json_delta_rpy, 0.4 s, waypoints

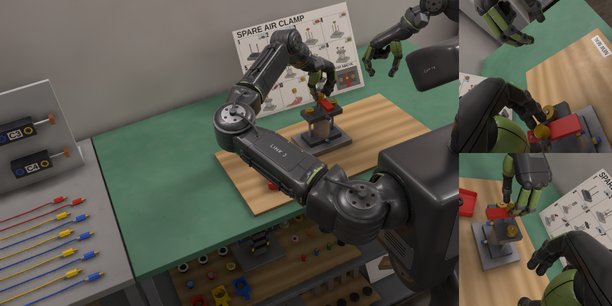R 484 -168 224, -12 12 -99, 71 71 0, 36, tips 15 22 125, 24 73 126, 7 72 125, -10 40 66, -21 39 59. L 524 3 190, 3 -2 -100, -20 98 -2, 19, tips 15 -28 124, 24 -63 125, 6 -63 126, -10 -43 56, -22 -42 51. Base. Camera -442 588 910, 75 -22 -63, -38 -92 -12

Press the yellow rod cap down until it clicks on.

{"right": {"position": {"x": 0.0, "y": -0.1, "z": 0.0}, "thumb": {"thumb_x": -0.2, "thumb_y": 0.1, "thumb_z": 0.0}, "index": {"index_x": 0.1, "index_y": 0.5, "index_z": 0.1}, "ring": {"ring_x": 0.0, "ring_y": -0.1, "ring_z": 0.0}, "little": {"little_x": 0.3, "little_y": 0.0, "little_z": 0.0}}, "left": {"position": {"x": 0.2, "y": 1.6, "z": 6.5}, "rotation": {"roll": 0.0, "pitch": 0.3, "yaw": -0.2}, "grip": 0.29, "thumb": {"thumb_x": 0.0, "thumb_y": 3.6, "thumb_z": 0.0}, "index": {"index_x": 0.0, "index_y": -5.3, "index_z": 0.0}, "middle": {"middle_x": 0.0, "middle_y": -5.8, "middle_z": 0.0}, "ring": {"ring_x": 0.1, "ring_y": 2.5, "ring_z": 7.6}, "little": {"little_x": 0.7, "little_y": 2.4, "little_z": 5.6}}}
